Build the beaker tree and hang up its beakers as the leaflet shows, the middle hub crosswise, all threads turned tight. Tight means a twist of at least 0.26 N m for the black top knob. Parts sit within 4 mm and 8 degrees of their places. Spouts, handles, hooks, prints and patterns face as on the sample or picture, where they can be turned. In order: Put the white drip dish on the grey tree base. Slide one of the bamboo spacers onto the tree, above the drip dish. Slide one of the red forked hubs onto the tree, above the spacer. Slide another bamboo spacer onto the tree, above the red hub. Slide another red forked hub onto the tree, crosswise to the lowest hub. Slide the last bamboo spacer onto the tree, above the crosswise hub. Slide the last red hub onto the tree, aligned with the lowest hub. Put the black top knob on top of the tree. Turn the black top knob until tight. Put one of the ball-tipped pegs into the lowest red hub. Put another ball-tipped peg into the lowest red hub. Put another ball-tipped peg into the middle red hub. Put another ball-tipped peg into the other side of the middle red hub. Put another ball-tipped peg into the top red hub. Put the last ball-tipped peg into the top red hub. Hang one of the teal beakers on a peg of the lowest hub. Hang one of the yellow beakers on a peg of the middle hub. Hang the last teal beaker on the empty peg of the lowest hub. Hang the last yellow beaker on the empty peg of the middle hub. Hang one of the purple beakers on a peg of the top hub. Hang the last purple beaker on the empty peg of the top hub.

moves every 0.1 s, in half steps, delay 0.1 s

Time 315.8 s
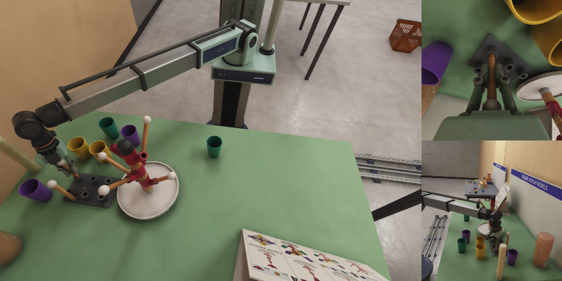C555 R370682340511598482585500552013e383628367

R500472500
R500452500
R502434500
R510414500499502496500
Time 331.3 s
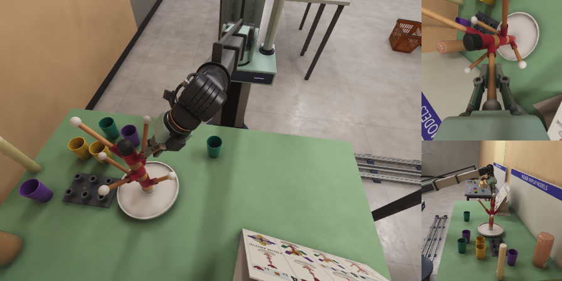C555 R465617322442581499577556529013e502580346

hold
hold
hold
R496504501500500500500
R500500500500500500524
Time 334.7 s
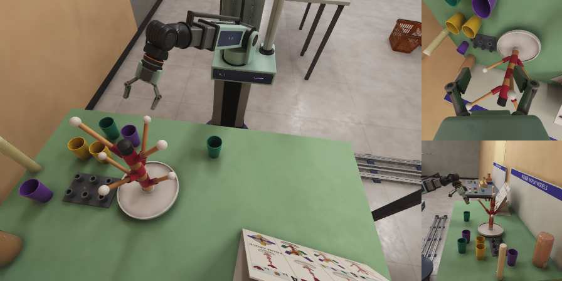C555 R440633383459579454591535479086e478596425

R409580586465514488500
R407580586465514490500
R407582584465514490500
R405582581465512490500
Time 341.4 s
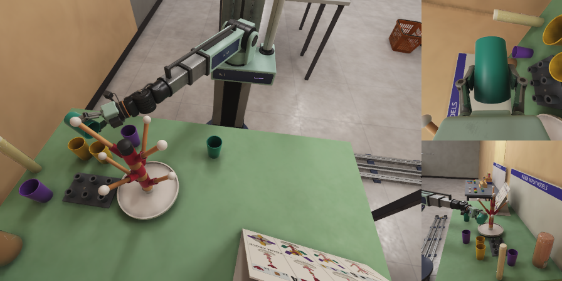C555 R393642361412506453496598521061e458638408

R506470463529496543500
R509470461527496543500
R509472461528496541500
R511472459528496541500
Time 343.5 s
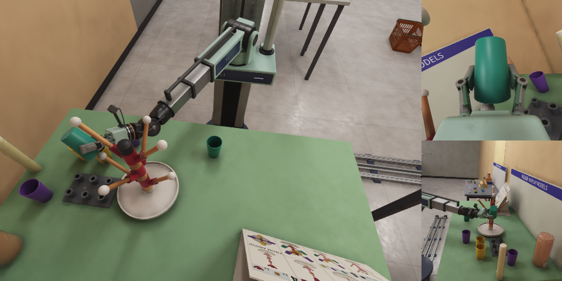C555 R403638339426469440434549556061e459653393

R533556487498502500500
R541566487
R545570485
R541566487500500498500
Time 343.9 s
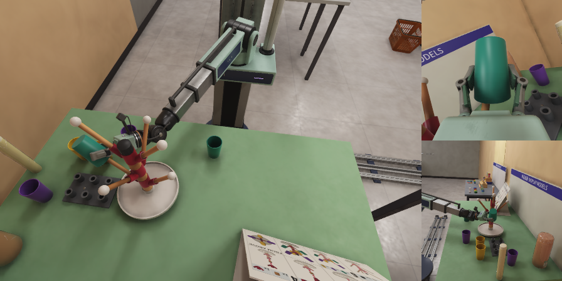C555 R408645337426468441434550556061e463660392

R535556488
R528544490
R519532493
R515526496
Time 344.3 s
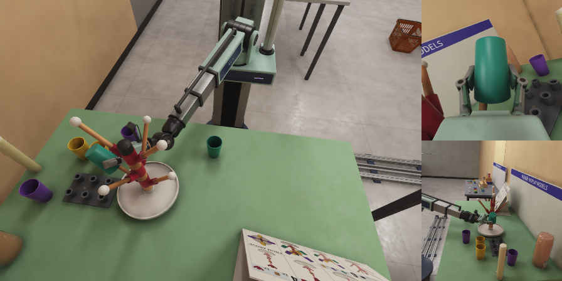C555 R414655335426469441434550556061e469668390

R511520496
R509512497
hold
hold
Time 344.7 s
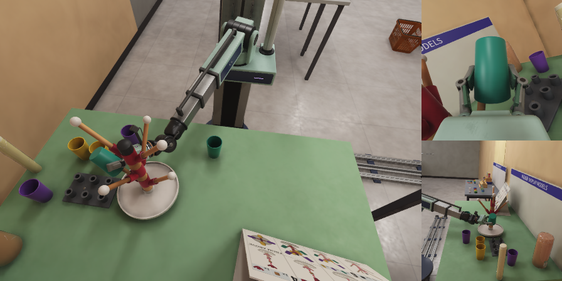C555 R416659335426469441434550556061e470671389

hold
R500500500498500500517
hold
hold
R500500500500500500500
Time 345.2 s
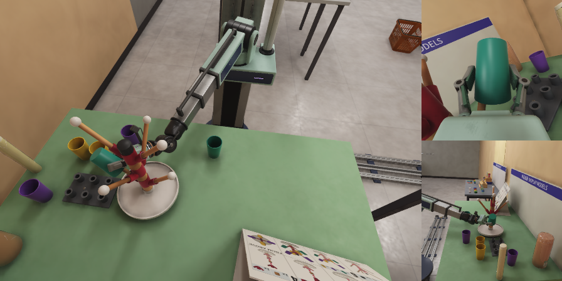C555 R416659335425469441434551556074e471671389

hold
hold
R509504508
R522510516
R536516526
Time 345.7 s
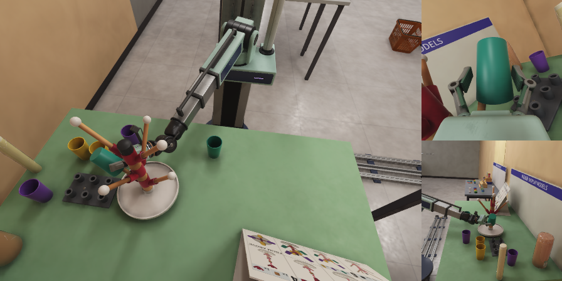C555 R416659335425469441434551556078e471671390

R547520536
R556526552505502497500
R560528567509506493500
R546526575518510487500
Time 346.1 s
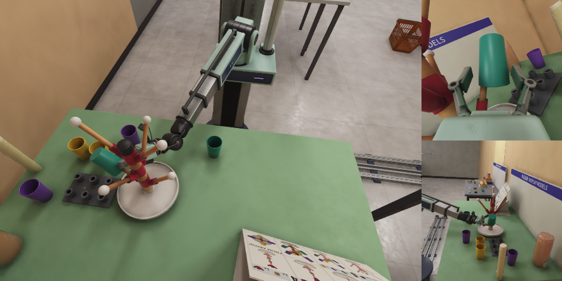C555 R423662340425469441435551556078e477674395

R528522574526514480500
R507516566533518475500
R493512556535518473504
R484508546535520471500
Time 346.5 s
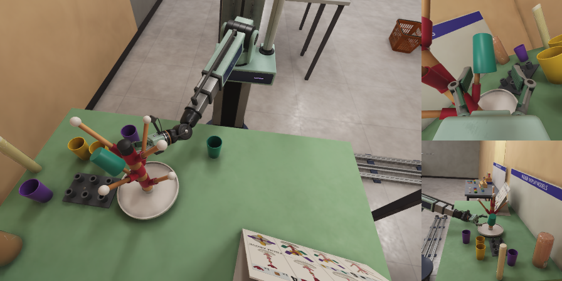C555 R428666352419483444443549567078e485670406

R479508541535520471508
R473508538537520472500
R472508534537520472504
R468510531537520472500
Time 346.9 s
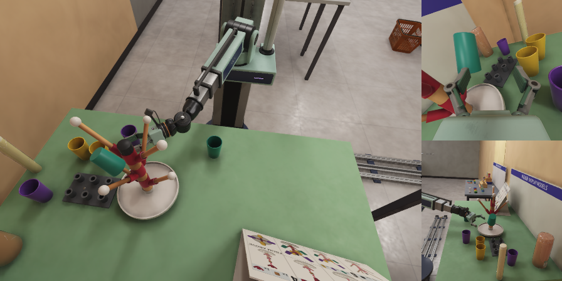C555 R426667358413503451457543579086e486660408

R465510527537520472503
R463512524537520472500
R460512520535520471500
R456514519535520471500
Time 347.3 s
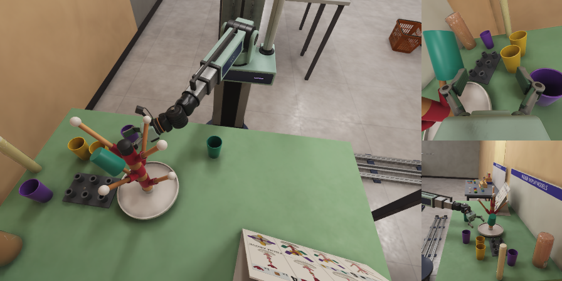C555 R420668363410525464472531591094e482650405

R453516516535520471500
R447520513535520471500
R442524509533520473500
R437532502528516478500
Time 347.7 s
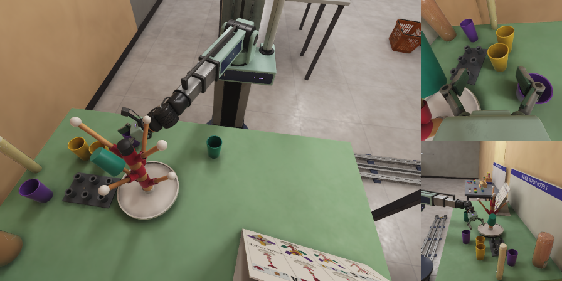C555 R412671367413546483488513598094e474644398

R433538499521514483500
R444538497
R460532497
R478520500503502496500
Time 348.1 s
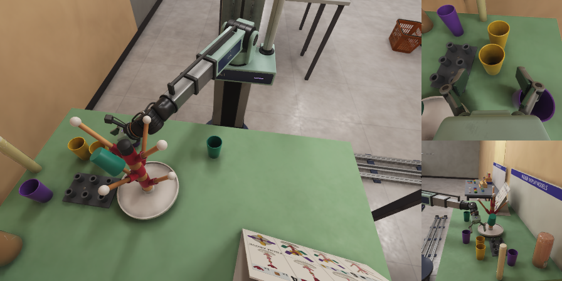C555 R402676366417556496496501600094e462644390

R490510500
hold
hold
hold
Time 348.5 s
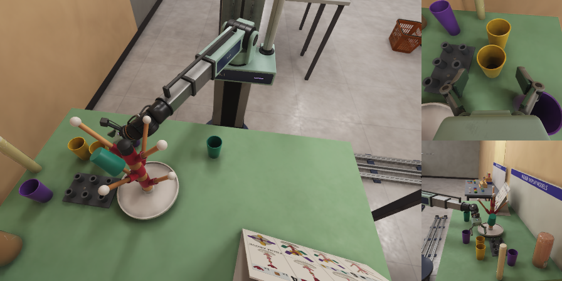C555 R399679366418558498497500600094e459645389

R490510500
R480522499500500502500
R464538498
R454548498
R452548498
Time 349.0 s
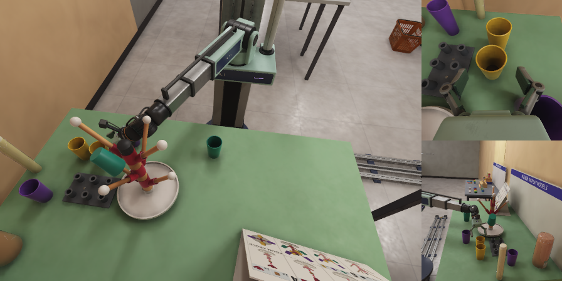C555 R396681366418557498497500600094e457648388

R455544501
R465536500
R474526500
R484516501
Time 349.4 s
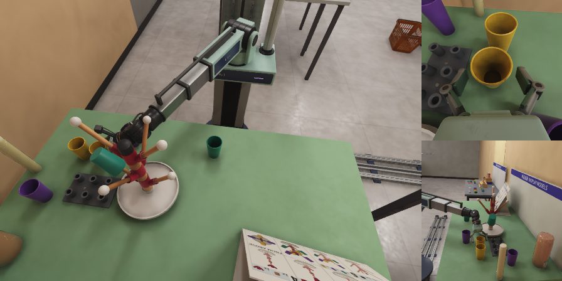C555 R389689366418557498497500600094e451654387

hold
hold
R500500500500500500465
hold
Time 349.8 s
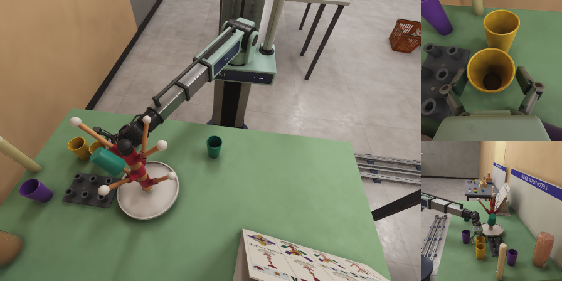C555 R387691366418557498497500600094e449656387

hold
hold
hold
hold
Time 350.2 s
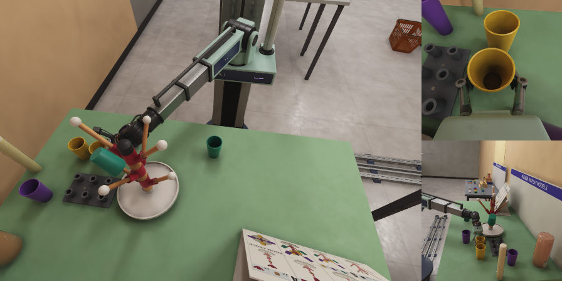C555 R387691366418557498497500600061e449656387

R498502500
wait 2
R500488500
R500472500
R500446500498500500500
R501426504496500501500
R506406515485502504500
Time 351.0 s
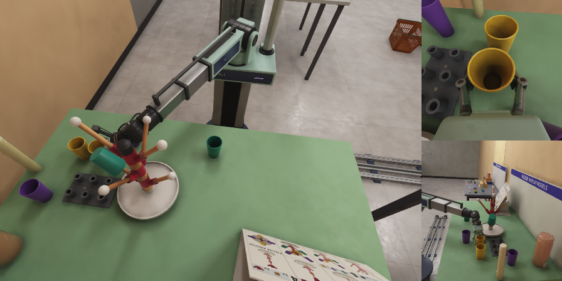C555 R387687366418557498497500600061e449653387

R512394526474502508500
R519392532463504512500
R527396531457504515500
R534402526455506517500
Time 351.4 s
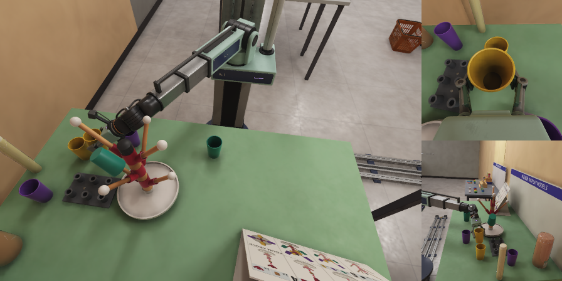C555 R388671369416554492498511599061e451641393

R539406519453508516500
R545408512453510516500
R548408504453512516500
R551406498455512517500
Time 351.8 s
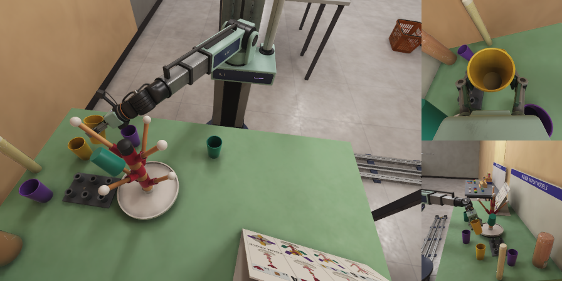C555 R394656373412544483500536593061e460633402

R552406494455514517500
R554404491455514517500
R555406489455514517500
R557404487455514517500
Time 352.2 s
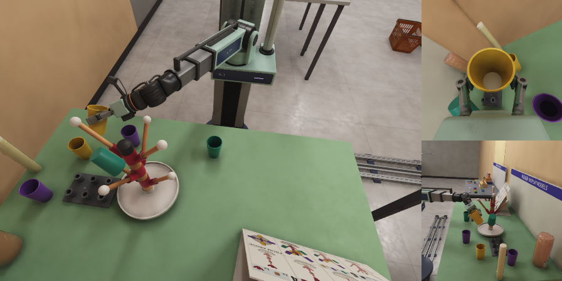C555 R403641372407531480503559581061e469626404

R557406485455514517500
R558406483455514517500
R556406483453514516500
R556408481455514517500
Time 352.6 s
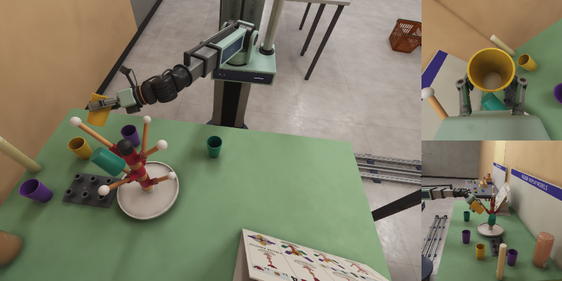C555 R412626370403518482502577563061e479620402

R556408481455516517500
R558410481455516517500
R556412479457516517500
R552420482461514516500
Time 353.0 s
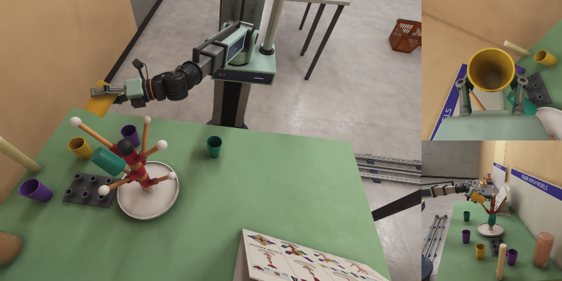C555 R421611367401506487500591542061e488613397

R543432483465512514500
R535448488474508512500
R524462492480506509500
R513478494
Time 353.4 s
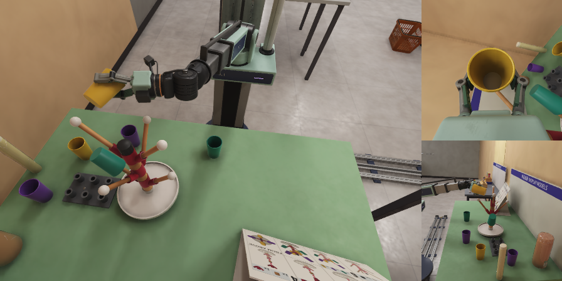C555 R428599365400496494495597523061e494608391

R507490497
hold
hold
hold
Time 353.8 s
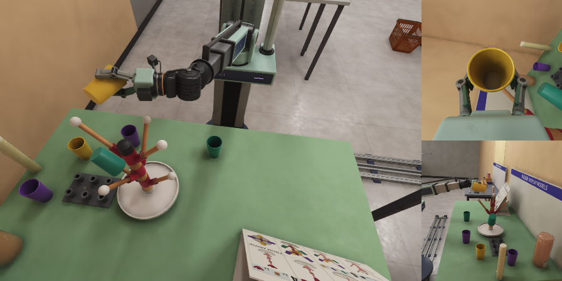C555 R430597364400494495493598518061e495606389

B500504500
B500517500
B500533500
B500545500
B500548500
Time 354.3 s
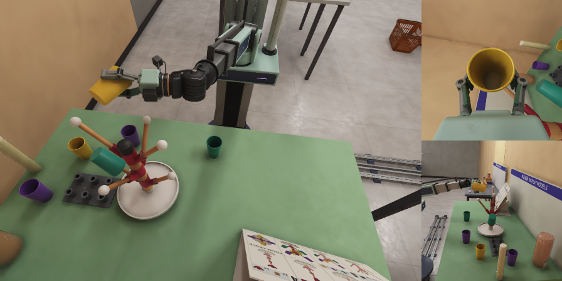C555 R436597363400494495493598518061e502606389

B500542500
B500529500
B500513500
hold
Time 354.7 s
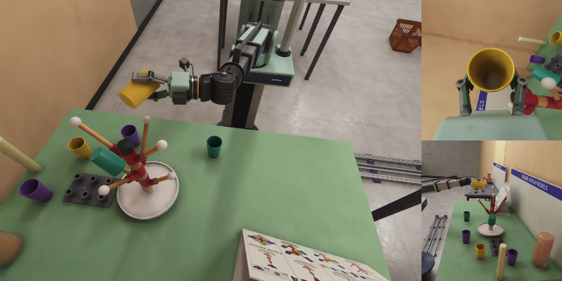C555 R455597360400494495493598518061e520606386

hold
hold
hold
hold
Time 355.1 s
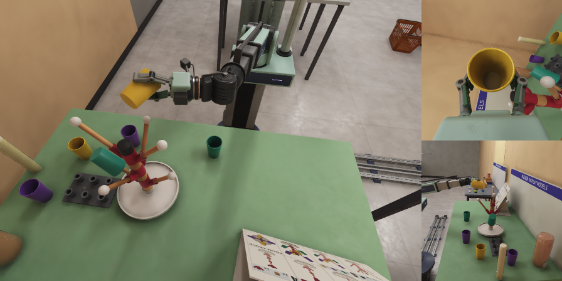C555 R455597361400494495493598518061e520606386

R502494488496500501500
R505486472489502502500
R509474449483502505500
R512466427474502508500
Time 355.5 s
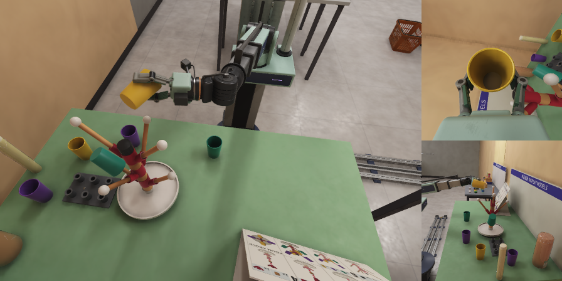C555 R455596358400493496493599515061e520606384

R516456405468502511500
R518450390461504514500
R520448378457504515500
R521454372455504515500
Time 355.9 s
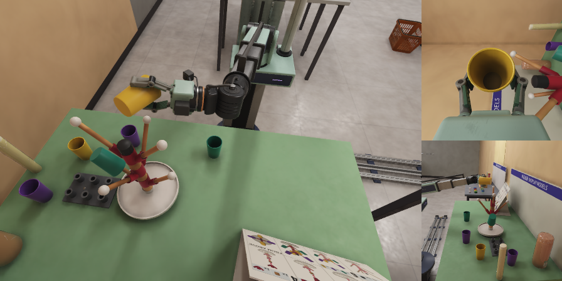C555 R458589343401487499487599498061e522603370

R522466370455502517500
R519482371455500517500
R515506377456500521500
R508530382456498521500
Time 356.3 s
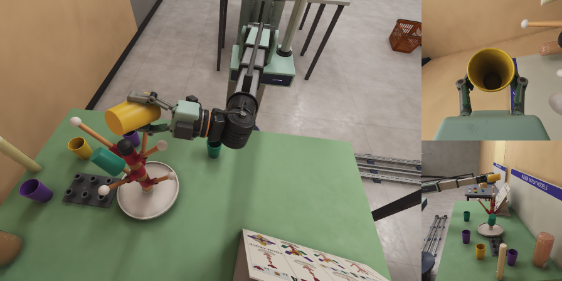C555 R461584325402480504480595476061e523601347

R492552389458496523500
R475566394459492526500
R449568404463490528500
R426564411465486529500
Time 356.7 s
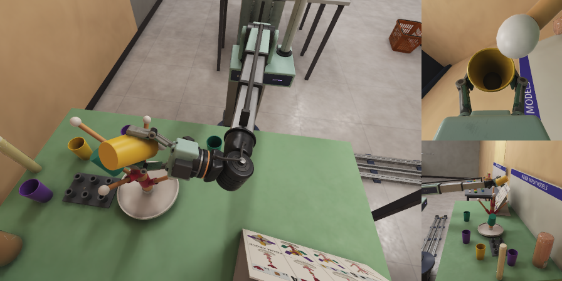C555 R460591305406468509468582452061e521611326

R406558419469484529500
R392554429471482528500
R388554441475482528500
R389556451477482527500
